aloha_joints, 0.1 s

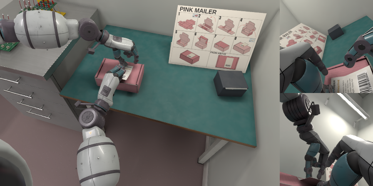R joints 2 15 -25 109 -94 -45 105, 620 -165 114, 90 -18 -41, 36 -25 90, 27, tips 23 23 153, 22 88 154, 9 54 92. L joints 78 19 -89 77 90 -30 -26, 722 -185 97, 7 -24 -97, -29 92 -25, 16, tips 22 -33 153, 23 -84 155, 9 -54 93. Torso joints 549. Base. Camera 103 -372 740, 56 12 -82, 21 -98 0
[1.363, 0.339, -1.547, 1.352, 1.572, -0.523, -0.448, 0.13, 0.022, -0.033, 0.153, 0.023, -0.084, 0.155, 0.009, -0.054, 0.093, 0.042, 0.255, -0.428, 1.907, -1.635, -0.787, 1.836, 0.23, 0.023, 0.023, 0.153, 0.022, 0.088, 0.154, 0.009, 0.054, 0.092, 0.549, 0.000, 0.000, 0.000]

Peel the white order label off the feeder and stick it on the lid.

[1.361, 0.340, -1.545, 1.352, 1.571, -0.518, -0.455, 0.16, 0.020, -0.029, 0.154, 0.022, -0.084, 0.154, 0.009, -0.054, 0.093, 0.020, 0.262, -0.431, 1.930, -1.640, -0.792, 1.834, 0.30, 0.019, 0.016, 0.154, 0.022, 0.088, 0.154, 0.009, 0.054, 0.093, 0.548, 0.000, 0.000, 0.000]
